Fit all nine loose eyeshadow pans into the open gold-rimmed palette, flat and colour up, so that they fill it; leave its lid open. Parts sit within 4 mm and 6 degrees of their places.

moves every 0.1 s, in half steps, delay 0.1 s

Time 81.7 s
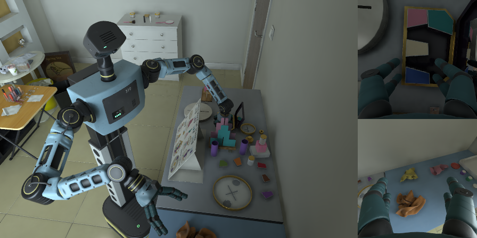C541 R490687349572557461452500412111t519434631i519566631m481566631r481434631e378679371 L568777552503594533599500490067t519542631i519459631m481459631r481541631e519671563

hold
L497496500
L497480500
L496458501
L494434503
L494416503
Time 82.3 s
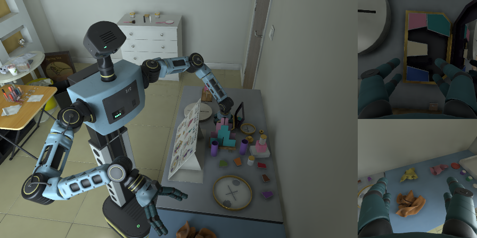C541 R491687349572557461452500412111t519434631i519566631m481566631r481434631e378679371 L567769552504594533599500490068t519542631i519458631m481459631r481541631e517669567

L493400504
L493386504
L493380504
L493376504500500503500
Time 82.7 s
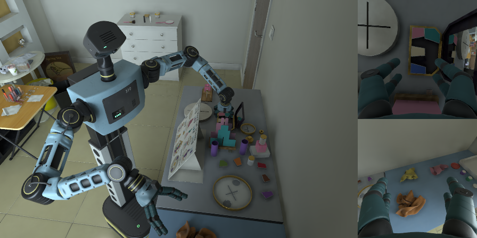C541 R490687349572557461452500412111t519434631i519566631m481566631r481434631e378679371 L566749553504595532599499489068t519542631i519458631m481459631r481542631e510663576

L490376504
L492380503
L494392503501500501500
L500408500
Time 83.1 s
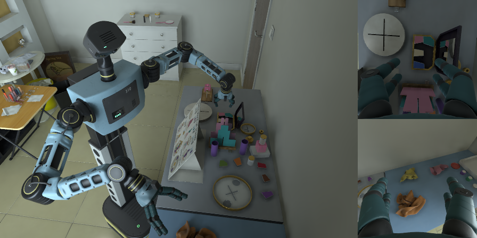C541 R490687349572557461452500412111t519434631i519566631m481566631r481434631e378679371 L565730553504595532599500489068t519542631i519458631m481459631r481542631e504660581

L507448496
L513486493
L510504493
hold
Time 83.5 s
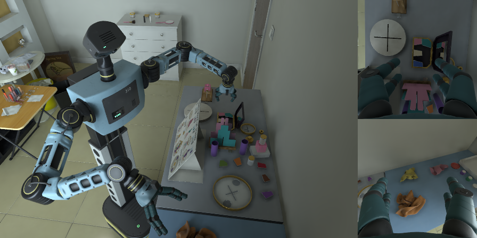C541 R490687349572557461452500412111t519434631i519566631m481566631r481434631e378679371 L567725552503595533599501489068t519542631i519458631m481459631r481542631e505660580

L499500499
hold
hold
B500500501
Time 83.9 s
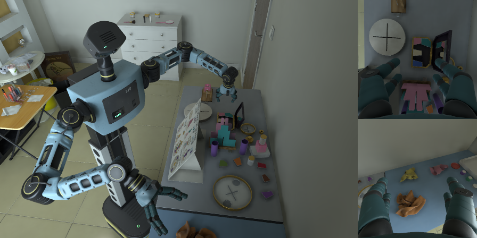C541 R490687349572557461452500412111t519434631i519566631m481566631r481434631e378679371 L567725552503594533599501489068t519542631i519458631m481459631r481542631e506660580

B501503508
B504507521
B506512536
B508516550
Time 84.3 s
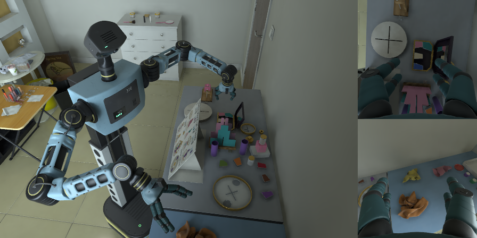C541 R501687355574557465458501409111t519434631i519566631m481566631r481434631e388679370 L566724562501594533600500495068t519542631i519458631m481459631r481542631e503660587

B509520560
B510522567
B510523571
B510523572
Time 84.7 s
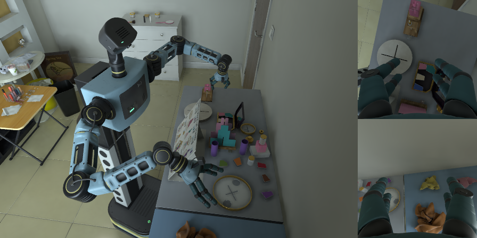C541 R536687381580557481476500403111t519434631i519566631m481566631r481434631e422679373 L559725597494594532599501515068t519542631i519458631m481459631r481542631e492660608

B510523568
B510520561
B508517552
B506513540
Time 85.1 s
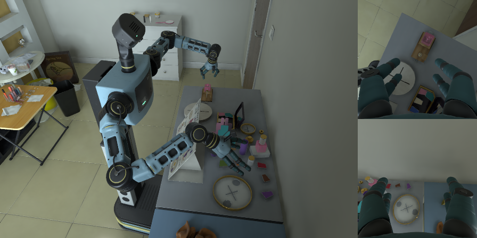C541 R563687412582557496495500400111t519434631i519566631m481566631r481434631e452679382 L545725628488595530594501533068t519542631i519458631m481459631r481542631e477660626

B504508525
B502503511
B501500508
B502498516
